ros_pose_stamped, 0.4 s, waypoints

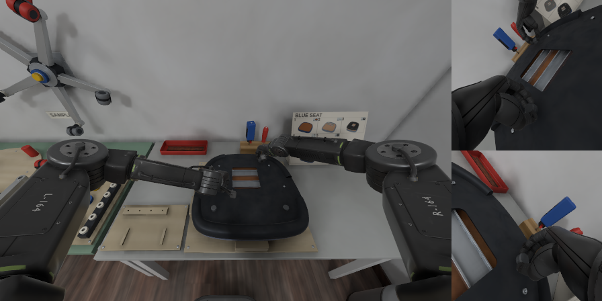R 665 -176 905, 3 1 -100, 95 32 3, 13, tips 13 27 104, 21 53 105, 5 53 105, -8 34 51, -18 33 46. L 500 8 906, 3 -1 -100, -95 31 -3, 13, tips 13 -27 104, 21 -52 104, 6 -54 105, -8 -34 51, -18 -34 46. Base. Head 0 42. Camera 139 0 1443, 74 0 -67, 0 -100 0
right_pose: {position: {x: 0.6651, y: -0.1758, z: 0.9049}, orientation: {x: 0.584, y: 0.812, z: 0.013, w: 0.011}}
right_gripper: {position: 0.0133}
right_thumb: {thumb_x: 0.0129, thumb_y: 0.0272, thumb_z: 0.1037}
right_index: {index_x: 0.0212, index_y: 0.0528, index_z: 0.1052}
right_middle: {middle_x: 0.0052, middle_y: 0.0535, middle_z: 0.1047}
right_ring: {ring_x: -0.0084, ring_y: 0.0340, ring_z: 0.0508}
right_little: {little_x: -0.0177, little_y: 0.0329, little_z: 0.0461}
left_pose: {position: {x: 0.5002, y: 0.0084, z: 0.9061}, orientation: {x: -0.588, y: 0.809, z: -0.014, w: 0.009}}
left_gripper: {position: 0.0135}
left_thumb: {thumb_x: 0.0131, thumb_y: -0.0273, thumb_z: 0.1037}
left_index: {index_x: 0.0213, index_y: -0.0524, index_z: 0.1044}
left_middle: {middle_x: 0.0065, middle_y: -0.0543, middle_z: 0.1047}
left_ring: {ring_x: -0.0083, ring_y: -0.0337, ring_z: 0.0515}
left_little: {little_x: -0.0177, little_y: -0.0341, little_z: 0.0462}
base: {forward: 0.0000, left: 0.0000, turn_left: 0.000}
head: {pan: -0.001, tilt: 0.732}

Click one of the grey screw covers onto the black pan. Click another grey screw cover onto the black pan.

right_pose: {position: {x: 0.6485, y: -0.2190, z: 0.9170}, orientation: {x: 0.583, y: 0.812, z: 0.013, w: 0.011}}
right_gripper: {position: 0.0002}
right_thumb: {thumb_x: 0.0158, thumb_y: 0.0537, thumb_z: 0.0913}
right_index: {index_x: 0.0179, index_y: 0.0375, index_z: 0.0992}
right_middle: {middle_x: 0.0046, middle_y: 0.0394, middle_z: 0.0978}
right_ring: {ring_x: -0.0084, ring_y: 0.0341, ring_z: 0.0494}
right_little: {little_x: -0.0177, little_y: 0.0339, little_z: 0.0441}
left_pose: {position: {x: 0.5674, y: 0.0179, z: 0.9172}, orientation: {x: -0.588, y: 0.809, z: -0.014, w: 0.009}}
left_gripper: {position: 0.0000}
left_thumb: {thumb_x: 0.0159, thumb_y: -0.0529, thumb_z: 0.0920}
left_index: {index_x: 0.0181, index_y: -0.0397, index_z: 0.0995}
left_middle: {middle_x: 0.0049, middle_y: -0.0395, middle_z: 0.0978}
left_ring: {ring_x: -0.0083, ring_y: -0.0336, ring_z: 0.0488}
left_little: {little_x: -0.0179, little_y: -0.0338, little_z: 0.0435}
base: {forward: -0.0001, left: 0.0000, turn_left: 0.000}
